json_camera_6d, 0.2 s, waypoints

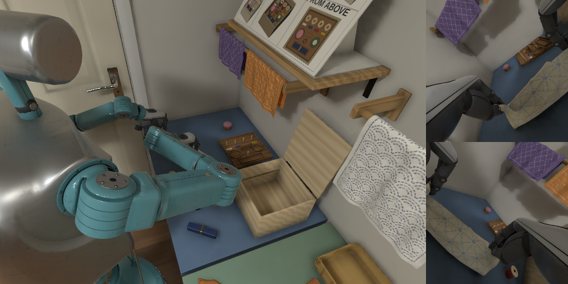R -94 44 1016, 13 63 76, 71 -59 37, 0, tips 13 48 121, 22 52 124, 4 56 125. L -222 -55 1129, 14 65 75, -75 57 -35, 0, tips 13 -47 123, 22 -51 126, 4 -50 126. Base. Camera 807, 2 -75 -67
{"right": {"position": [-0.094, 0.044, 1.016], "rotation": [-0.687, -0.496, 0.531, 0.714, -0.595, 0.369], "gripper": 0.000, "thumb": [0.013, 0.048, 0.121], "index": [0.022, 0.052, 0.124], "middle": [0.004, 0.056, 0.125]}, "left": {"position": [-0.222, -0.055, 1.129], "rotation": [0.650, 0.511, -0.563, -0.747, 0.568, -0.346], "gripper": 0.000, "thumb": [0.013, -0.047, 0.123], "index": [0.022, -0.051, 0.126], "middle": [0.004, -0.050, 0.126]}, "base": [0.000, 0.000, 0.000]}

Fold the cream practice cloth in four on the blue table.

{"right": {"position": [-0.092, 0.043, 1.018], "rotation": [-0.687, -0.490, 0.536, 0.712, -0.599, 0.366], "gripper": 0.000, "thumb": [0.019, 0.073, 0.106], "index": [0.019, 0.033, 0.114], "middle": [0.004, 0.045, 0.119]}, "left": {"position": [-0.222, -0.056, 1.130], "rotation": [0.656, 0.511, -0.555, -0.741, 0.576, -0.345], "gripper": 0.000, "thumb": [0.020, -0.080, 0.103], "index": [0.018, -0.024, 0.111], "middle": [0.005, -0.035, 0.117]}, "base": [0.000, 0.000, 0.000]}
